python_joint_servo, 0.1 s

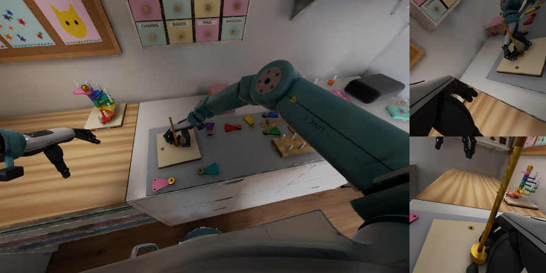R joints 96 1 -146 56 22 40 107, 497 33 23, -39 25 -89, 44 90 6, 26, tips 15 18 106, 17 74 108, 6 43 74. L joints 66 84 -64 130 71 -55 25, 415 303 171, 0 0 -100, -91 42 0, 96, tips 15 12 123, 21 -106 124, 4 -106 125. Torso joints 338. Base. Head -12 52. Camera 131 -16 537, 60 -13 -79, -21 -98 0
right.servo_j([1.668, 0.016, -2.552, 0.971, 0.379, 0.694, 1.874])
right.gripper.move(0.026)
right.move_thumb(0.015, 0.018, 0.106)
right.move_index(0.017, 0.074, 0.108)
right.move_middle(0.006, 0.043, 0.074)
left.servo_j([1.158, 1.471, -1.112, 2.273, 1.239, -0.967, 0.439])
left.gripper.move(0.096)
left.move_thumb(0.015, 0.012, 0.123)
left.move_index(0.021, -0.106, 0.124)
left.move_middle(0.004, -0.106, 0.125)
torso.move(0.338)
base.move(0.000, 0.000, 0.000)
head.move(-0.209, 0.906)

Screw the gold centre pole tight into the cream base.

right.servo_j([1.650, -0.006, -2.564, 0.916, 0.353, 0.747, 1.882])
right.gripper.move(0.025)
right.move_thumb(0.016, 0.019, 0.106)
right.move_index(0.017, 0.075, 0.108)
right.move_middle(0.006, 0.044, 0.078)
left.servo_j([1.160, 1.469, -1.111, 2.271, 1.240, -0.969, 0.438])
head.move(-0.208, 0.905)
